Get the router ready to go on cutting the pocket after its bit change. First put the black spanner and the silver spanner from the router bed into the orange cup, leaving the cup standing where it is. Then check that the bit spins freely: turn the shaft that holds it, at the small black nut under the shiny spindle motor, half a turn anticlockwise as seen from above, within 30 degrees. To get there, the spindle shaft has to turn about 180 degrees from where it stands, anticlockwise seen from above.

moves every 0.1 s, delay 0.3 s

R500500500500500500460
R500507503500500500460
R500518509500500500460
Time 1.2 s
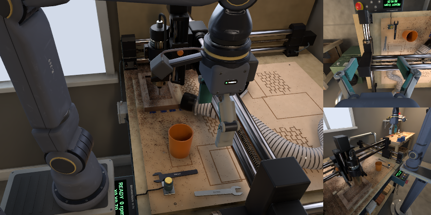C541 R522582337500600500484500599096e448531346

R500530515
R500540519500499500460
R499545522500499500460
R499546523500500500460
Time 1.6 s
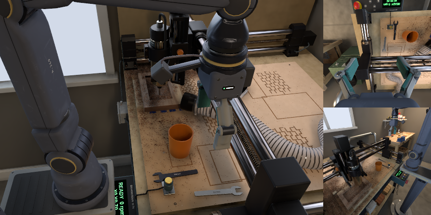C541 R522589341500600500484500599089e448531347

R499547523500500499463
R499547523501499499500
R500547522
R500546523
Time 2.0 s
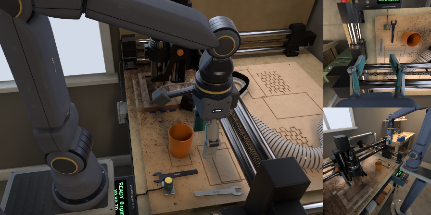C541 R522610351500600499483501599054e451531347

R499546523500499500500
R499547523
R500546522
R500545522
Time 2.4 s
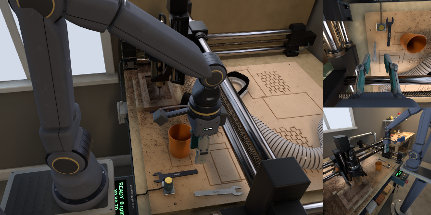C541 R522628359500600500482500598036e458531348

R500540520
R500532516
R500520510
R500508504
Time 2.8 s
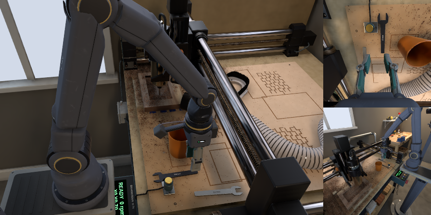C541 R522651370499600499482500598036e478536352

hold
hold
R500502500
R500512501
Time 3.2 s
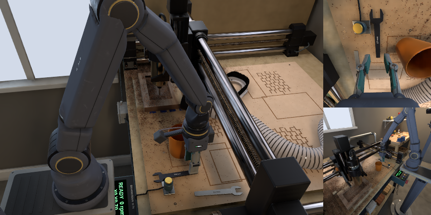C541 R522656373500600500482500598036e483538354

R499521502500500500494
R499520502
R500515500500500500464
R500509500
R500504500
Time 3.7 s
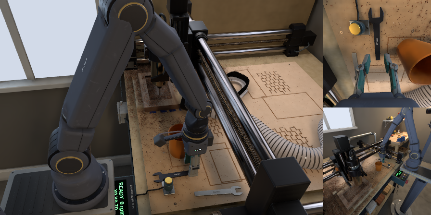C541 R521662373500600500482500598036e489541357

hold
hold
hold
R501487500500502498500
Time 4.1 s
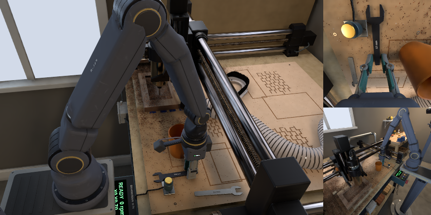C541 R521665373500600500482500598018e491542358

R501473500499504496500
R502464500497507493500
R503460499495511490500
R504460501495513489500
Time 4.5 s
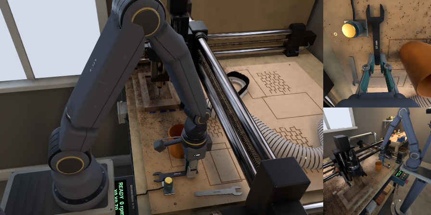C541 R522663373501600500483500599013e489541357

R503463503495513488500
R503466505495513488500
R502468506495513488500
R502472507495513488500
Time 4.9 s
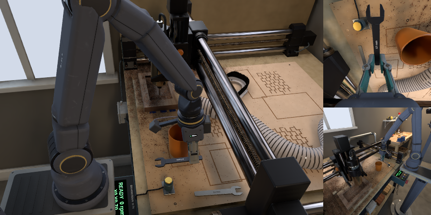C541 R523644373516598492500508600013e467533355

R501475508494513488500
R500478509494512487500
R500481509495512487500
R500483510495513487500
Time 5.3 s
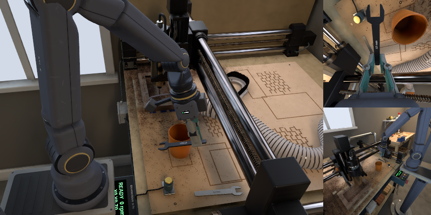C541 R523632376530594482519513597013e460531352

R499486510495513488500
R499489509495512488500
R499491509495512487500
R499493509495512487500
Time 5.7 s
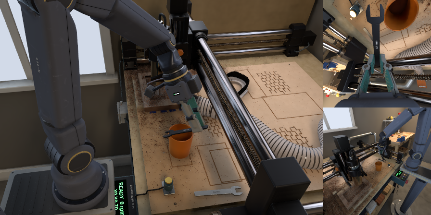C541 R523623380542585467540515591013e459531354

R498496507495512487500
R498498506496512487500
R498499505496512487500
R498501503495512487500
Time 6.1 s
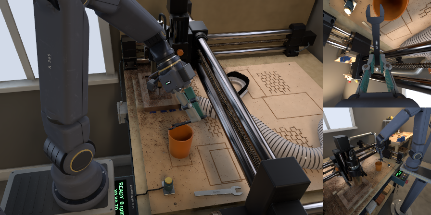C541 R523619384551571451560511579013e464533362

R498503501495511488500
R499502501497506492500
R500501500
hold
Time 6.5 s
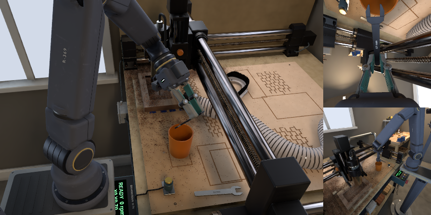C541 R522619386554556437575503566013e469537373

hold
R498514502
R496530504
R495538505
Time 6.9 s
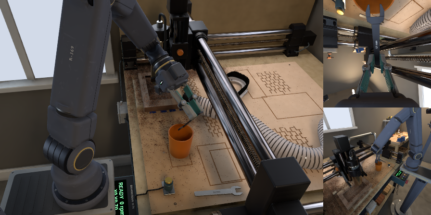C541 R522619386554552434577500564013e470538374

R495538506
R496534506501500501500
R497528504501500501519
R498516502
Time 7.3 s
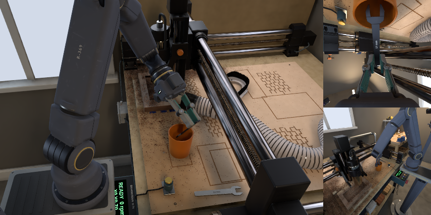C541 R520630387554552434577500563013e473542381

R499506501
hold
hold
R500500500
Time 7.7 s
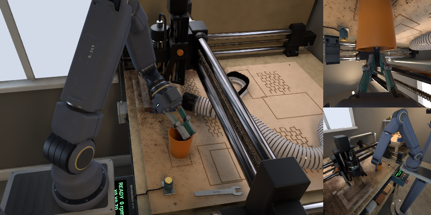C541 R519642389554553434577500563013e477548389

hold
hold
hold
R498490501501498503503
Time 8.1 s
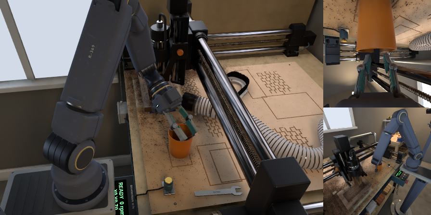C541 R519642389554553434577500564032e477548390

R496481501503496507500
R496478499504493511500
R498480496504491513500
R499483493505491514500
R499486490505491514500
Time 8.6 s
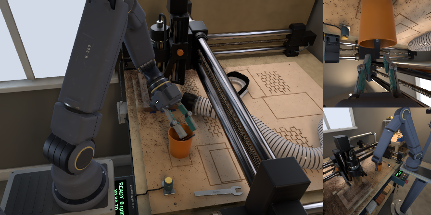C541 R518637390553559439574504567032e474542381

R500489488505490514500
R501492487506490514500
R503495485506490513500
R503499483505490513500
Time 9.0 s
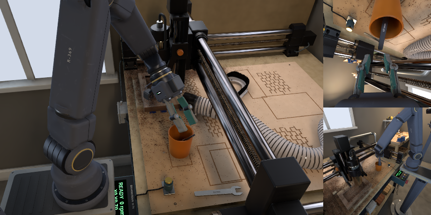C541 R517630387548572449564512576035e469536369

R503503482506490513500
R504505481506489512500
R505509480506489512500
R505512479506489512500
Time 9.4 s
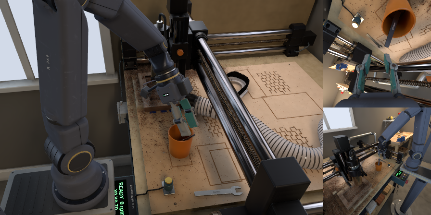C541 R518628380538585463548516586035e461532356

R506516478506488512500
R506519478507488511500
R505523479507488511500
R504527479506487511500
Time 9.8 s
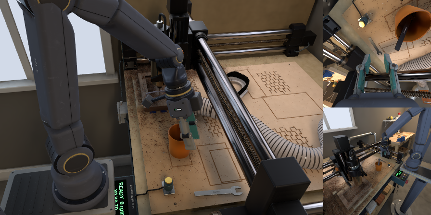C541 R520632371526594477530515594035e458531351

R504531480506487510500
R504532482506487509500
R503530486505488508500
R501526490504490506500
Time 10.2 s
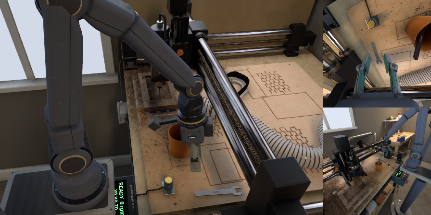C541 R523642362512599490511508599035e466532352

R501515495502494503500
hold
hold
hold
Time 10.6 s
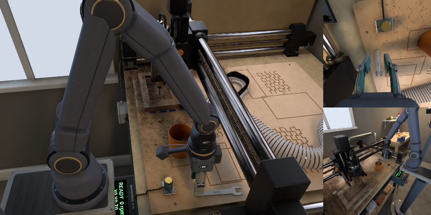C541 R524656356501600500493500600035e482537350

R506510501
R513520502500499500494
R512519502
R509513502500500500464
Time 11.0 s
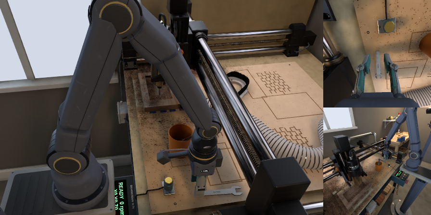C541 R524657355501600500491500600035e483537350

R505508501
hold
R500501500
hold
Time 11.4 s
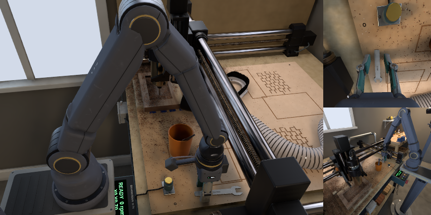C541 R529665356500600500491500600035e493542351

hold
hold
hold
hold
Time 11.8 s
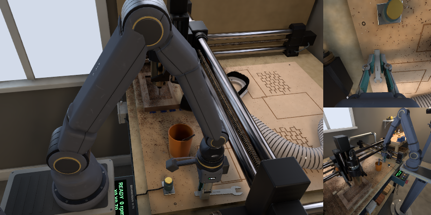C541 R529665356500600500491500600014e494543352

R497488500499497501500
R493475499497494502500
R489470499495490504500
R486470500493486505500
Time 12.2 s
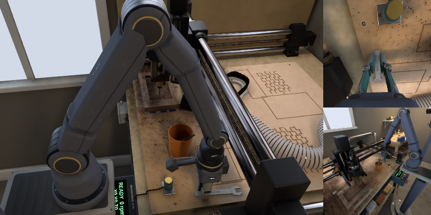C541 R529665356500600500490500600013e494543352

R486470501492484506500
R487471502492484506500
R489471503492484506500
R491471505491484506500
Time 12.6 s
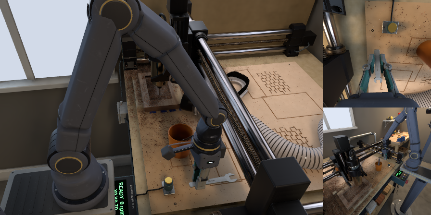C541 R524651356495599491473507596013e482537352

R493472507491484506500
R494473508491483505500
R495474509492483505500
R497476510492484505500
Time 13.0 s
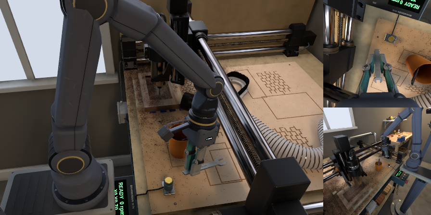C541 R519637358490596475447516583013e471534353

R499477510491484505500
R500478511491484505500
R500480512491484505500
R501481512491484505500
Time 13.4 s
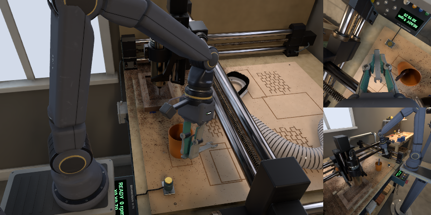C541 R518627362491592463429521567013e468533354

R502483513491484505500
R503485514491484505500
R503487513491484504500
R503489513491484504500
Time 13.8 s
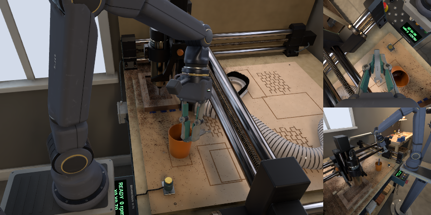C541 R518618367496586449413522545013e468533356

R503491513490484504500
R503494513490484504500
R503496513490485504500
R502499513490485504500
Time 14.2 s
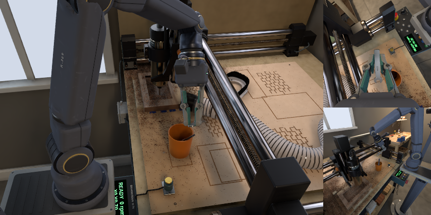C541 R519612374506576436403520516013e471535361

R502502512491485504500
R501504511491484505500
R500508510490484505500
R499511510490485504500
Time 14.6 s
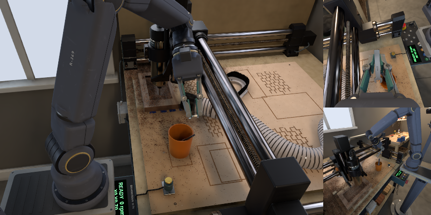C541 R520612379517567427402515490013e475537366

R498514509490485504500e510508513
R497515507490486504500
R498510503494492503500
R499503501499497501500
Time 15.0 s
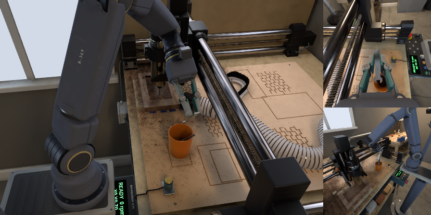C541 R520616383529558424405506468013e477539371

hold
R500500500
R500502500
R499512503
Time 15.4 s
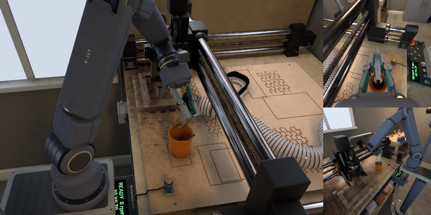C541 R519619384536553423409500458013e479541374

R498524506
R497531508
R497532508500500500500
R498528506
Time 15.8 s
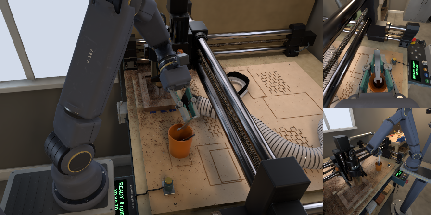C541 R519623385535553423409500458013e480542375

R498523505500500500519
R498514503
hold
R500501500
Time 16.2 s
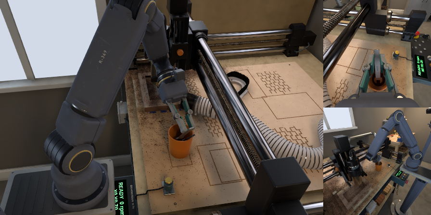C541 R518636388536553423409500458013e486549384

hold
hold
hold
hold
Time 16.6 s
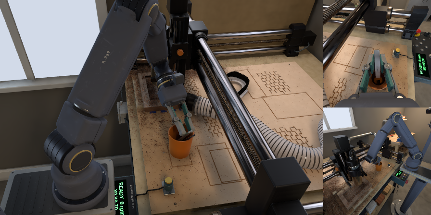C541 R518638389536553423409500458018e488551386

hold
R496493508500495500500
R492487516499490499500
R488489521498486497500
R485494523497483496500
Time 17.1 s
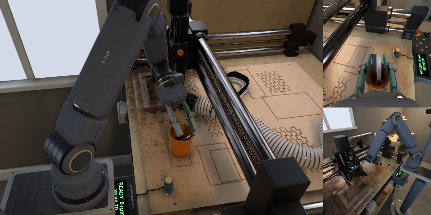C541 R518638389535553423409500458032e488551386

R481498525497482496500
R478502527497481497500
R477505528498481497500
R476508529498482496500
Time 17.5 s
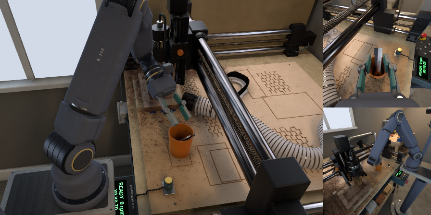C541 R511634399555548432421502438032e480550390

R475511531498482496500e492517524
R475513533498482496500e498522525
R476515534498482496500e500527526
R477516535498482496500e499530526
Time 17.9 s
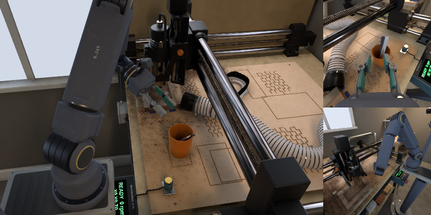C541 R501636411575542449442503419032e474554399

R478517537499481496500e496531526
R480518539499481496500e494532524
R482518540498482495500e492532522
R485517541498482495500e493532519
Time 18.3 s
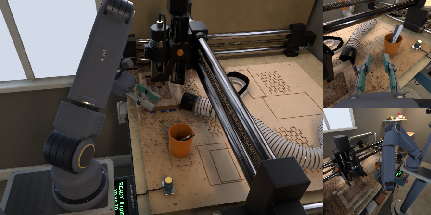C541 R491642425587537467463503407032e474564408

R489516542499481495500e495530515
R493515542499481495500e498528512
R496512538498484496500e500524509
R499509531499487496500e502518506
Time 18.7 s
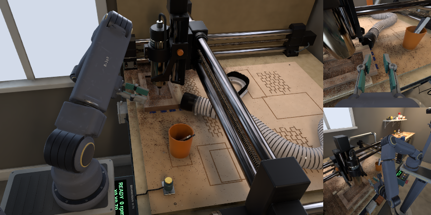C541 R483650442595530491490502401032e470578418

R501505519500492498500e502510502
hold
R502500501500499500500
hold
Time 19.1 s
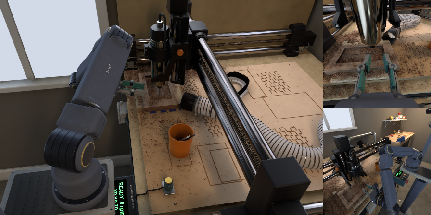C541 R481655458596523513514500401032e469589422

hold
hold
R518501503500496500500
R535503505500494500495
